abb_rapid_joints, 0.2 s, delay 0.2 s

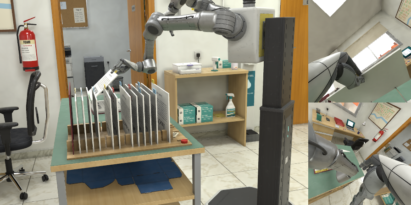R joints 102 32 -61 96 -111 99 -98, 557 75 1283, 0 0 -100, 100 0 0, 104, tips 9 -10 133, 25 112 135, 7 113 135, -11 113 131. L joints 93 24 -122 67 -146 100 -48, 793 280 1063, 51 66 -55, -34 -44 -83, 0, tips 18 -44 134, 18 -58 136, 7 -49 68, -11 -46 60. Torso joints 831. Base. Camera -583 1764 1333, 57 -79 -23, -81 -58 -3
T_ROB_R: MoveAbsJ [101.6,31.7,-61.4,96.4,-110.8,99.1,-98.0], vmax, fine, tool0;
T_ROB_R: g_MoveTo 103.7;
T_ROB_R: Set_thumb [8.8,-10.0,133.1];
T_ROB_R: Set_index [24.9,112.2,134.9];
T_ROB_R: Set_middle [6.5,112.7,135.3];
T_ROB_R: Set_ring [-11.4,113.1,131.4];
T_ROB_L: MoveAbsJ [92.5,24.0,-122.3,67.1,-146.4,100.2,-48.0], vmax, fine, tool0;
T_ROB_L: g_MoveTo 0.0;
T_ROB_L: Set_thumb [17.5,-44.1,133.6];
T_ROB_L: Set_index [18.0,-58.3,135.6];
T_ROB_L: Set_middle [6.8,-48.6,67.7];
T_ROB_L: Set_ring [-10.8,-46.3,60.1];
Set_torso [831.1];
Set_base [0.0,0.0,0.0];

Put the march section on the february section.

T_ROB_R: MoveAbsJ [101.7,31.7,-61.4,96.4,-110.7,99.2,-98.0], vmax, fine, tool0;
T_ROB_L: MoveAbsJ [87.4,14.0,-127.7,59.1,-145.7,105.0,-43.5], vmax, fine, tool0;
T_ROB_L: Set_thumb [20.4,-76.5,116.7];
T_ROB_L: Set_index [25.1,-22.8,114.5];
T_ROB_L: Set_middle [6.7,-48.5,67.6];
T_ROB_L: Set_ring [-10.8,-45.6,60.2];
